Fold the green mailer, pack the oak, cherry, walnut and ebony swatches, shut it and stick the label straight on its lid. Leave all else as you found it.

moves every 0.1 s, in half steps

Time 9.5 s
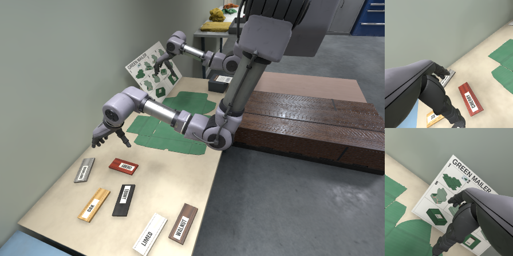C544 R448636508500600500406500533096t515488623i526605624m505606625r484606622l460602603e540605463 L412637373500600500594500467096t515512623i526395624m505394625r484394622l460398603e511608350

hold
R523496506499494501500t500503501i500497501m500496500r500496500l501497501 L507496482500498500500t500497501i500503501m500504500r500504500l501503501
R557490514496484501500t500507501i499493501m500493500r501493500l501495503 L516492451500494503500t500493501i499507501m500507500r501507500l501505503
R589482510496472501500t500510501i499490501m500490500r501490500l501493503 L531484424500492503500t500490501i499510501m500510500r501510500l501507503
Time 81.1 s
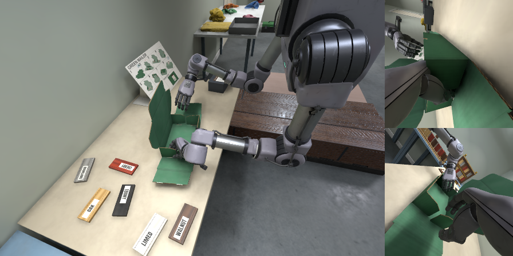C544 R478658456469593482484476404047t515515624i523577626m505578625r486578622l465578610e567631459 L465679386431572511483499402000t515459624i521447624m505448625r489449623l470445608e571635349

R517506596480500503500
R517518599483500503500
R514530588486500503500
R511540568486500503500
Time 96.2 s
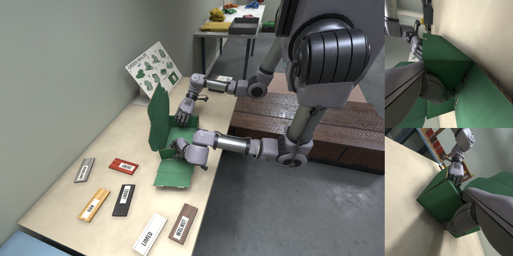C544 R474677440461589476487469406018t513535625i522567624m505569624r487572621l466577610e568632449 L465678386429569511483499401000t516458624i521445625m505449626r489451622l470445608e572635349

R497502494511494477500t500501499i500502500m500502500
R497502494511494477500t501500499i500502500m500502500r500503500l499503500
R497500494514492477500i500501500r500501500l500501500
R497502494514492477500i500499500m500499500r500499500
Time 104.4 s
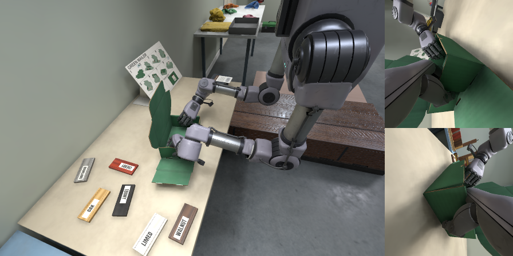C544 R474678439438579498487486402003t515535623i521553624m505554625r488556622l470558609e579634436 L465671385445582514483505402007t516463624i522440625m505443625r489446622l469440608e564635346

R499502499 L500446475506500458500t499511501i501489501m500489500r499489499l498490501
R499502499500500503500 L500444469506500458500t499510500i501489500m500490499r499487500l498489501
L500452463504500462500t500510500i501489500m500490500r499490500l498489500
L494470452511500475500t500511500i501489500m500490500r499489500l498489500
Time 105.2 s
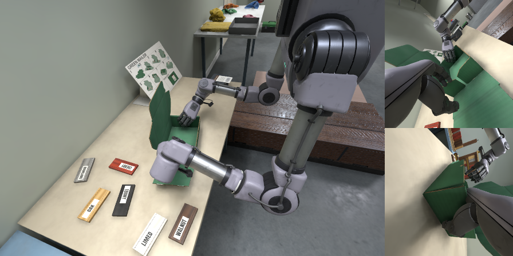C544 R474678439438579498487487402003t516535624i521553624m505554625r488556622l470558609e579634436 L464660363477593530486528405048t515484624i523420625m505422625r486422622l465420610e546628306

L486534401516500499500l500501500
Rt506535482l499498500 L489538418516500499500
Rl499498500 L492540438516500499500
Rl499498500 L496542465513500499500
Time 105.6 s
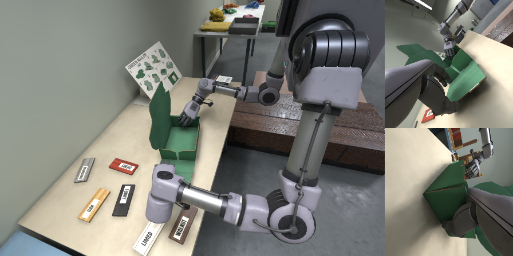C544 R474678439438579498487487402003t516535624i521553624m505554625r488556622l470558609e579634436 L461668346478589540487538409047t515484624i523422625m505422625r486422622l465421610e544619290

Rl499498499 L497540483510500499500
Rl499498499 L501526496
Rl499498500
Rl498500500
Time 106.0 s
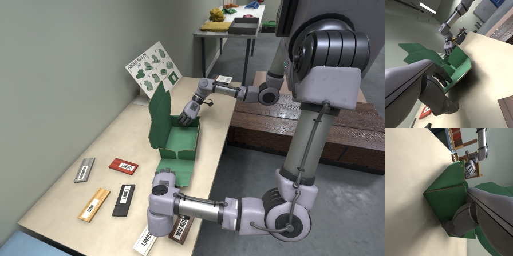C544 R474678439438579498487487402003t516535624i521553624m505554625r488556622l470558609e579634436 L461673344478587545487543410047t515484624i523422625m505422625r486422622l465421610e542620292

Rl498499500
Rl499498499
Rl498498500 L503502508
Rl498499500 L507504518500498500500
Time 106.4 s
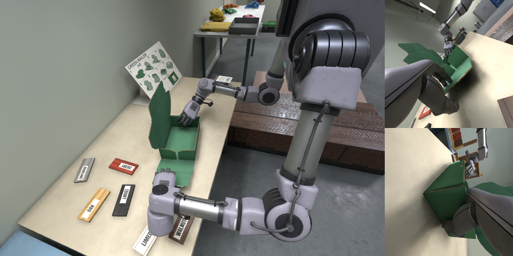C544 R474678439438579498487487402003t516535624i521553624m505554625r488556622l470558609e579634436 L461673345478587544487542410047t515484624i523422625m505422625r486422622l465421610e542620292

Rl498499500 L510504538
Rl498498500 L508500548
Rl498498500 L504490538501500499500
Rl498498500 L503482517504500499500
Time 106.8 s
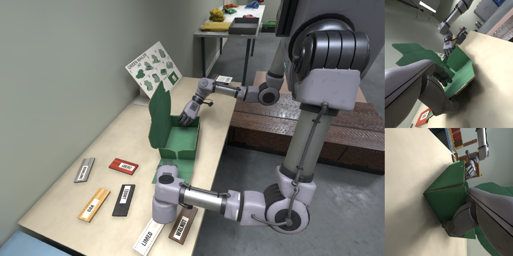C544 R474678439438579498487487402003t516535623i521553624m505554625r488556622l470558609e579634436 L463673353478587544488543410047t515484624i523422625m505422625r486422622l465421610e545623296

Rl498498500 L503468508507500499500
Rl498498499 L503456514511500500500
Rl498498499 L503444523516500499500
Rl498499500 L504438533517500497500
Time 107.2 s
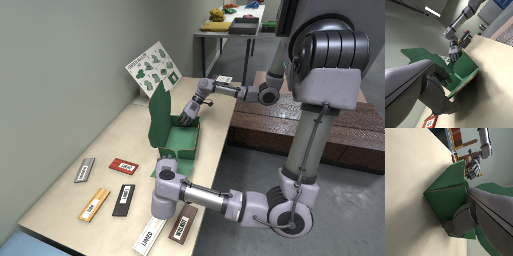C544 R474678439438579498487487402003t516535624i521553624m505554625r488555621l470557609e579634436 L464664356479584551488549414048t515484624i523422625m505422625r486422622l465421610e545621294

Rm500489494l498500500 L507436544517500497500
Rl498500500 L508440554514500497500
Rl498499500 L508450559508500500500
L507460561
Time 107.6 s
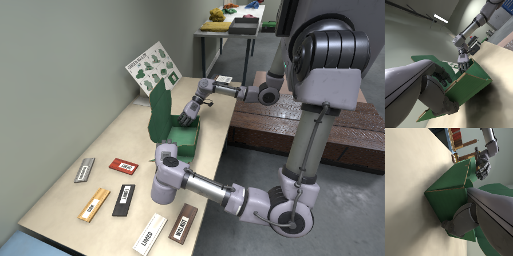C544 R474678439438578497487487402003t517535624i521553624m505553624r489554621l470557609e579634436 L465652367480579558489557419048t515485624i523422625m505422625r486422622l465421610e546623295

Rm500490495r500499500 L508472559
L507480555t500498500
L506488540t500497500
Rm500492496r500497499l500499500 L503492520
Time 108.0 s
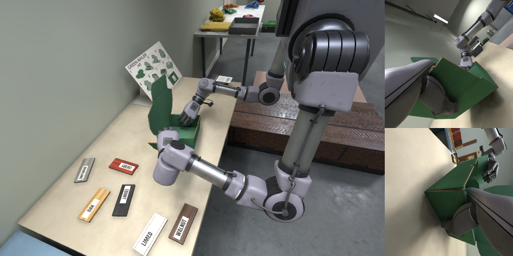C544 R474678439437578497487486402003t517534624i521553624m505552624r489553621l470557609e579634436 L466647378480579558489557419049t514486624i523422625m505422625r486422622l465421610e547628305

L500486483499500499500t501496500
L497478446497500500500
L492484409496500501500t501496500
L487500391496502501500
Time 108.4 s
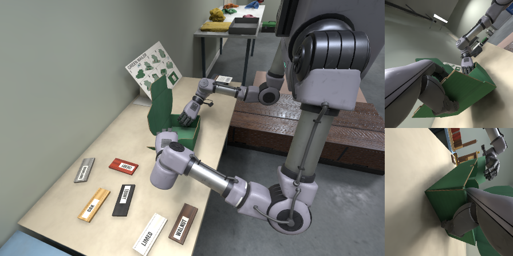C544 R474678439437578497487486402003t517535624i521553624m505552624r489551620l470556609e579634436 L466644369480580557489556418046t515483624i523422625m505422625r486422622l465421610e545621293

L483524381497500500500
L483544384t500500499
L487560397t500502500
L490562419
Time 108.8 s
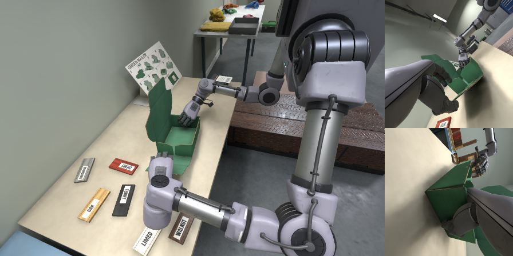C544 R474678438437578497487486402003t517535624i521553624m505553624r489553621l470556609e579634436 L463651345479580556489555417046t515482624i523422625m505422625r486422622l465421610e543609278

L496542453
L499516484
Rt503535482r500496498l500499500
hold
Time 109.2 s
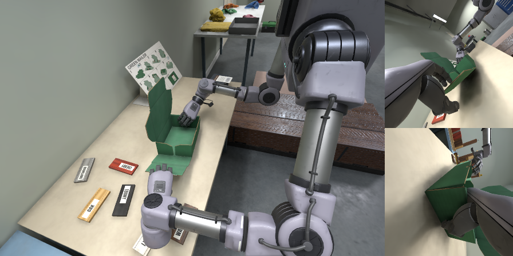C544 R474678439438578498487487402003t517535624i521553624m505553624r489552621l470555609e579634436 L462657339479580556489555417047t515484624i523422625m505422625r486422622l465421610e542609279

hold
hold
R501502501496502504500 Lt500504500i500497500m500496500r500496500l499497500
R503506500492504506500 L499500499500502500500t500505500i500495500m500495500r500495500l499496500
R503508500490506507500 L493500496496506499500l499496500
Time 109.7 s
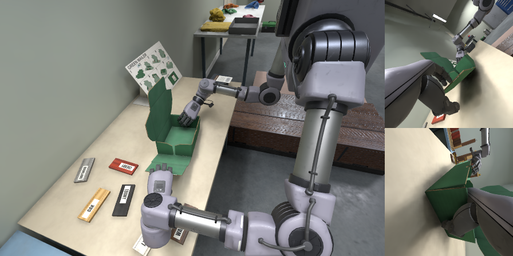C544 R474678439436577497486484402003t516535624i521553624m505553625r489553621l470555609e580635437 L462657339480580556489555417053t515487624i524419625m505419625r486419622l465418610e542609279

R504510499490506507500 L484498490492508497500
R506512497492506508500 L480494486489506500500r500499500
R506514497492504508500 L480492483487504501500
R506514497494504508500 L483498483487502501500
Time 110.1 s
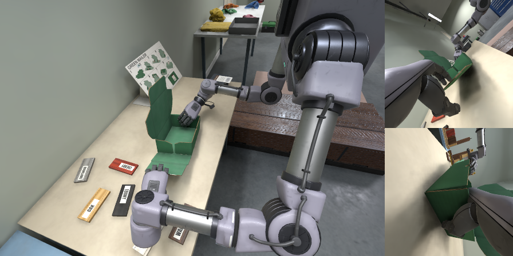C544 R474678439434575494483477404003t516535624i521553624m505553625r489554621l470555609e582635438 L458656336482584551485549414057t515489624i524417625m505417625r486417622l464416610e537609281

Rr500496498l500499500 L486502486490500501500
L494502492493500501500
R506514494499500507500
hold
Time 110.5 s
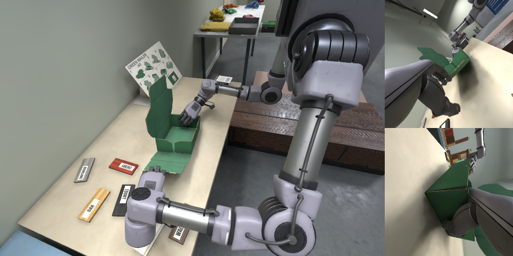C544 R474678439434575494482476405003t516535624i521553624m505553625r489554621l470555609e583635439 L456656335482587546484544412057t515489624i524417625m505417625r486417622l464416610e536609282

hold
hold
hold
L504502496
hold
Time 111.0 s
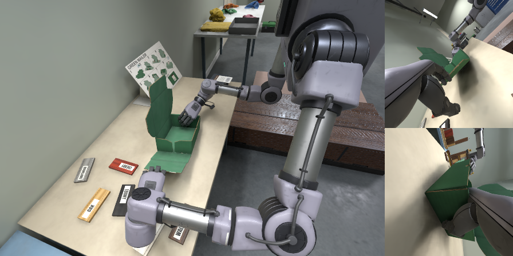C544 R474678439434575494482476405003t516535624i521553624m505553625r489554621l470555609e583635439 L456656334482587546484544412057t515489624i524417625m505417625r486417622l464416610e536609281

hold
hold
L503508500504500499500
L504514504511500497500
L506520514518500496500
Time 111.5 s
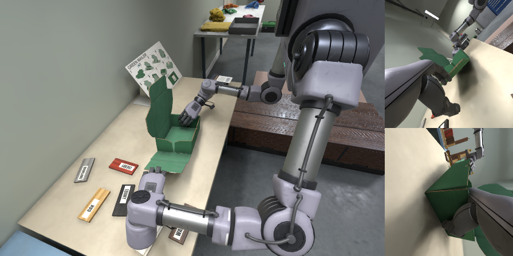C544 R474678439434575494482476405003t516535624i521553624m505553625r489554621l470555609e583635439 L456658335482585550485547413057t515489624i524417625m505417625r486417622l464416610e536610283

L506520520521498496500
L506512520517498497500
Rl500498499 L507498518511500497500
L508480525m500497501
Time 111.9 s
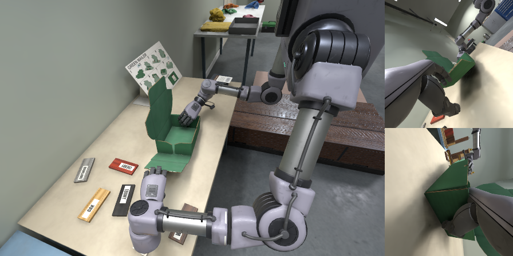C544 R474678439434575495481477405003t516534624i521552624m505553625r489554621l470555609e583635438 L457659339484578560487558420055t515489624i524418625m505419625r486417622l464416610e535613286

L508464534
R506514497i499484492l500499500 L511452545497500500500m500496501
L513444555494500500500
L514442565494500500500
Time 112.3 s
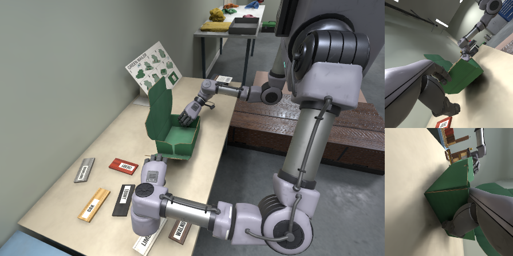C544 R474678439434575495481477405003t516534624i521552624m505553625r489554621l470555609e583635438 L458649347484579560487558420057t515489624i524417625m505416625r486417622l464416610e537612284

L516446572493500501500
L518456581493500501500
L517466585492500503500
L517478585490502501500
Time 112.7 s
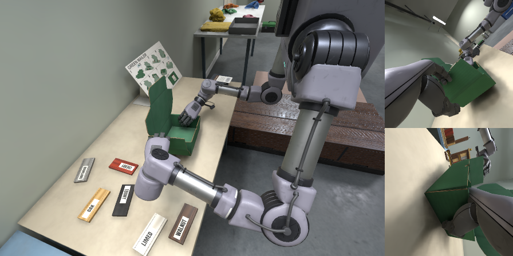C544 R474678439434575494481476405003t516534624i521552624m505553625r489554621l470555609e583635438 L461640364483582555486554417058t515489624i524417625m505416626r486417622l464416610e539618291

L517488576490500501500
L514496565493500501500m500501500
L511502548494500500500
L507504527
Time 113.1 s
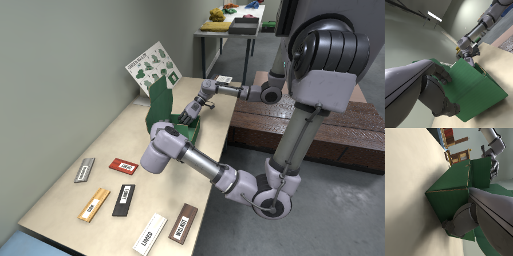C544 R474678439434575494482476405003t516535624i521552624m505553625r489554621l470555609e583635439 L463639378483584551485549414058t515489624i524418625m505416626r486417622l464416610e540627307

Lm500501500
hold
hold
hold
hold
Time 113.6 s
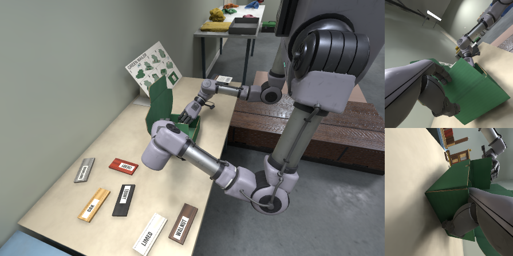C544 R474678439434575494482476405003t516534624i521552624m505553625r489554621l470555609e583635439 L464639379483585551485549414057t515489624i524418625m505417626r486417622l464416610e540628309

hold
L501504499
Li500499500
hold
L503500497
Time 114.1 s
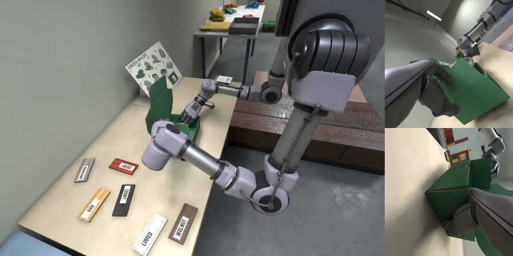C544 R474678439434575494482476405003t516534624i521552624m505553625r489554621l470555609e583635439 L464639379483585551485549414057t515489624i524417625m505417626r486417622l464416610e540628309

hold
L503506506499500501500
L504514521500502503500
R504514496501500507500 L507522530
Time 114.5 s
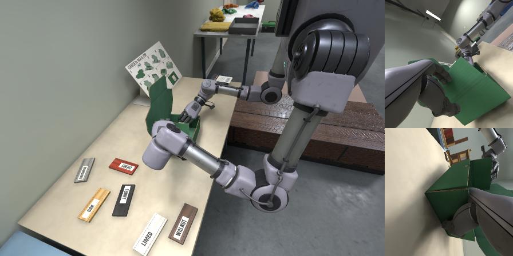C544 R474678439434575494482476405003t516534624i521552624m505553625r489554621l470555609e583635439 L464640381482584551484548414057t515489624i524417625m505417626r486417622l464416610e540629312

L507532530501502501500
R504514493504500507500 L508540525
R504514493506500506500 L507546518501500499500
R504514493507500507500 L504546510
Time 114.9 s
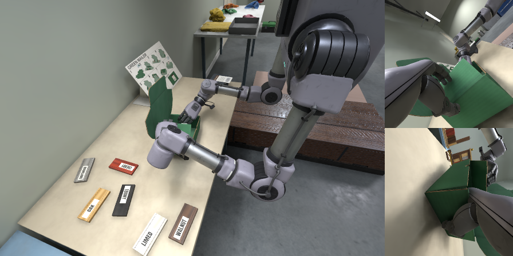C544 R474678439434575496482479404003t516535624i521552624m505553625r489554621l470555609e583635437 L465648386483584552484550415057t515489624i524418625m505417626r486417622l464416610e543632320

R506512494508500506500 L500546500
R504512496508500506500 L499544496497500503500
R504510496507498504500 L500542494494500503500
R504508499506498503500 L503540494493500501500
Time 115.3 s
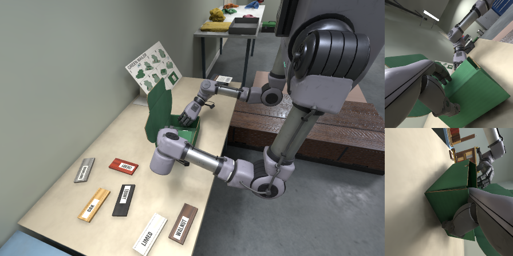C544 R474678438435576500481485403003t516534624i521552624m505553625r489554621l470555609e582635434 L464657386482584551483548414058t515489624i524416625m505417626r486417622l464416610e544632322

R503506500503498503500 L501536496
R504504501500498503500 L501534493
R503502503499498501500 L501530496501498501500
R503502503499498501500 L501524496503498500500
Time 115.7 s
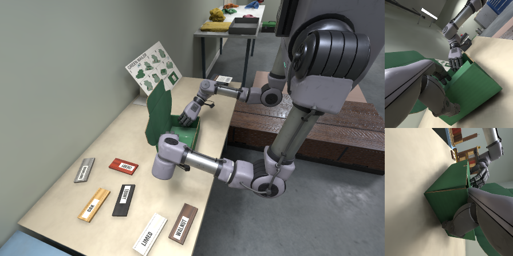C544 R474678439437578502481487403003t515534624i521552624m505553625r489554621l470555609e581634433 L464663385482585550483547414059t515489624i524414625m505417626r486417622l464416610e544633323

R501500501499498501500 L500518494504500499500i500503501
L499512496504500499500i500504501
L499506499503500500500
L500504500i500505500
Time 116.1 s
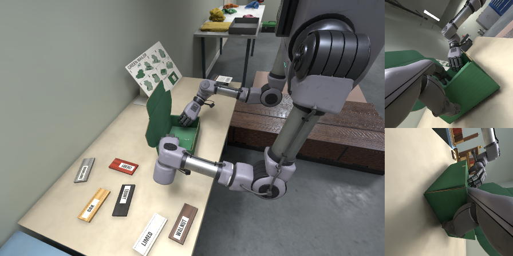C544 R475678439437578502481488402003t515534624i521552624m505553625r489554621l470556609e581634433 L464666384482583553484550415058t515489624i524415626m505417626r486417622l464416610e544632321

hold
R500500500496498501500 Li500504499
hold
hold
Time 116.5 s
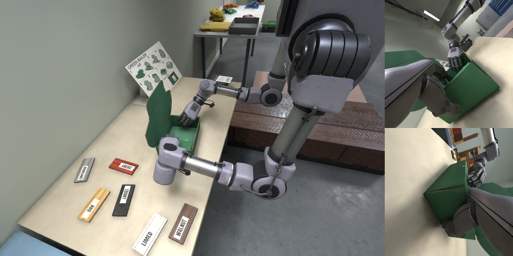C544 R475678439438578502481488403003t515534624i521552624m505553625r489554621l470556609e580634433 L464666384482583553483550415057t515489624i524417625m505417626r486417622l464416610e544632321

Rt505535483i499485492r500496499l500497499 L501502501497500500500m500501500l500499500
Rt502518494i499492497m500496498r500498499l500499500 L503510503486500500500t500496500i500501500m500504500r500504500l501503500
Rt500499500i500500501m500500501r500500499l500501500 L503518506473502501500t500495500m500505500r500505500
Ri500501500m500501500r500501500 L501524507469502500500i500500501m500506500r500505500l501504500
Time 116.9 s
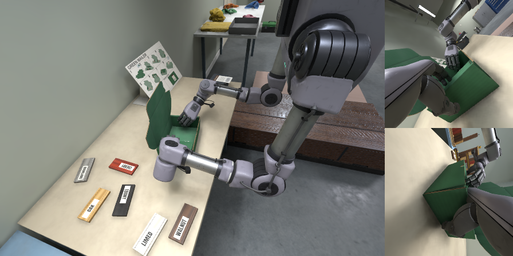C544 R475678439438578502482488403006t515532624i521552624m505554625r489555621l470557610e580634433 L465668384482588545483542411053t515486624i524417625m505420626r486420622l465419610e544633325

Ri500502500 L500526506470502499500t500496500m500502500r500505500l501503500
Rt500501499m500501499r500501500l500501500 L500528503473502499500t500496500m500500499r500505500l501503500
Rt500501499i500502500m500502500r500502500l500502500 L500530503476502499500t500496500i500499500r500505500l501503500
Rt500498499i501506500m500506500r499506500l499503500 L500528503480502494500t500496500i500498499r500505500l501503500
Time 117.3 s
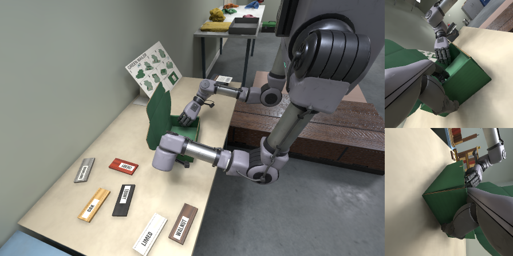C544 R474678439437578501482487403009t515530624i521554624m505555625r488557621l470558610e581634433 L464673384483595528482525405048t515482624i524417626m505420625r487425622l466423610e544634335

Rt500498500i501507501m500508501r499506500l499506500 L500524503482502490500t500496500m500500501r500499500l501503500
Ri501507501m500506500r500505500 L499518501483502492500t500496500r500499500l501503500
Rt500500501m500503500 L500514500487500496500t500496500l501503500
R501502501t500502501 L499510496493500496500t500496500l501503500
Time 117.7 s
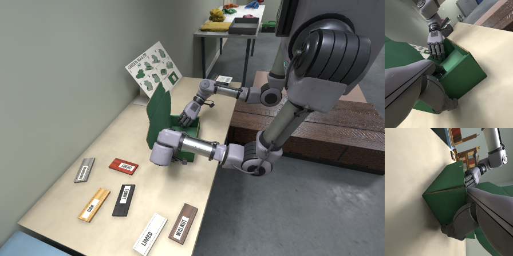C544 R474678439437578501482487403019t515528624i522562625m505563625r488563621l468564610e581634434 L464677384489598517481515403045t515477625i524415625m505420626r487424622l466427610e541633341

Ri500501500 L499508493t500496500l501504500
Rt500502500 L499504493t500496500r500501500l501504500
L500504494499500499500t500496500l501504500
Lt500497500l500499500
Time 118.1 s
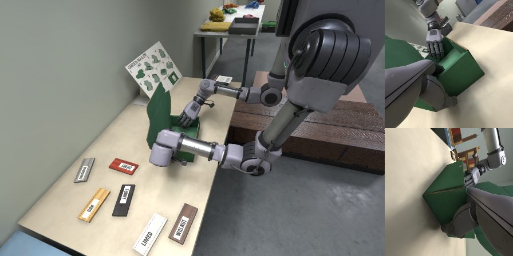C544 R475678439437578501482486403018t515530625i522563625m505563625r488563621l468564610e581634434 L464678383490598516481514403040t515472625i524415625m505420626r487424622l467430610e540633341

Lt500497500
Lt500497500
Lt500497500
Rt500501499 Lt500497500
Lt499497500
Lt500495498i500505500m500503499l499496500
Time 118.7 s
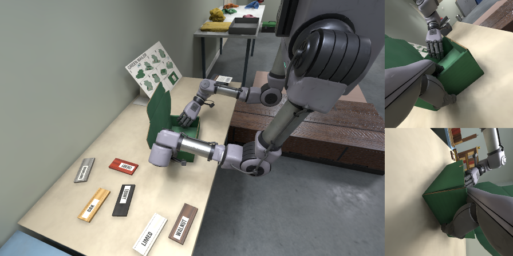C544 R474678439437578501482486403018t515530624i522563625m505563625r488563621l468564610e581634434 L464678383491598516481514403036t515468625i524415625m505420626r487423622l467428610e540633341

Rt500502500 Lt502480492i499513499m500507498r500503499
L500500500t504468485i498519498m500511497r500505499
Lt504468483i499517497m500511497r500506499l500501500
Lt504470484i499516497m500511497r500506499l500501500
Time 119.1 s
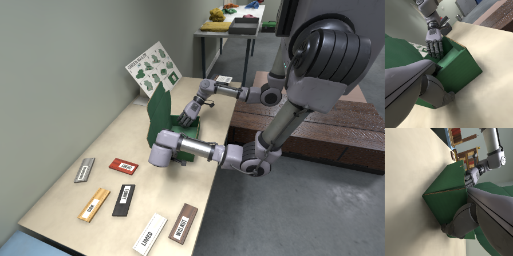C544 R475678439437578501482486403018t515529624i522563625m505563625r488563621l468564610e581634434 L464678382491598515481513403023t515461622i523423625m505424625r487425621l466425610e540633341

Rt501503500 Lt505471485
Lr500506499l500501500
Lt505470485i499515497m500510498r500506499
Rt501504499
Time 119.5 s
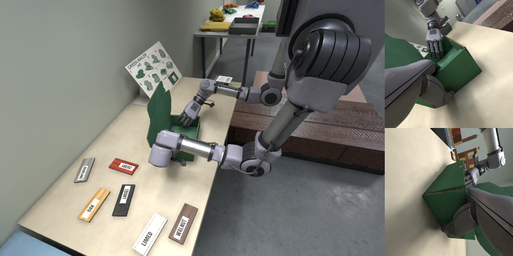C544 R475678439437578501482486403019t515529625i522563625m505563625r488563621l468564610e581634434 L464678382491598515481513403017t515459622i523427624m505427624r487428621l466426610e540633340

Lt505471485m500509498r500505500
Rt501505499 Lt505471485i499513497m500509498
Rt501506499 L501500504503500500500i499513497r500505499
L500500503507500499500t505471485r500506499
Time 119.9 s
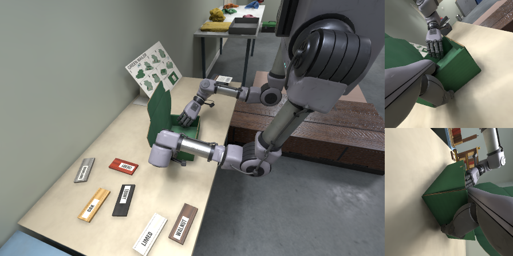C544 R475678439437578501482487403020t515528625i522563625m505563625r488563621l468564610e581634434 L464678382491598516481514403012t515457622i523430624m505430624r487430621l466426610e540633340

Rt501507498 L500498503511500497500i499512497m500508498
Rt501508498 L499498501514500497500t505471485i499512497m500508498
Rt502509498 L500498503516500499500i499512497r500505499
L500498503517500497500r500505499l500501500
